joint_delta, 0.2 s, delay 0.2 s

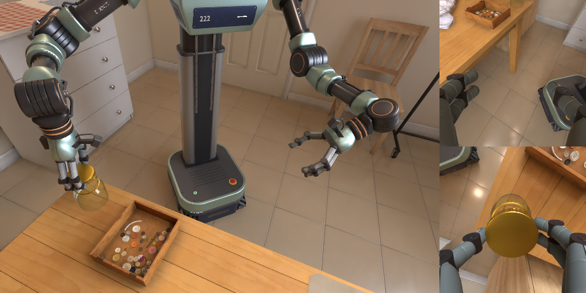R joints 0 62 94 -118 92 -162, 420 -527 126, 0 1 -100, 97 -25 0, 59, tips 0 -40 145, 12 35 146, -12 36 146. L joints 44 0 49 53 -104 -8, 586 57 152, -20 -78 -59, -96 27 -2, 92, tips 0 55 145, 12 -54 146, -12 -54 146. Torso joints 716. Camera 937 -386 639, -66 33 -68, 39 92 6

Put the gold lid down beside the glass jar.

R637397423382585747485t500530493i500477495m500476495 L501500497500501499501t500501500i500499500m500499500
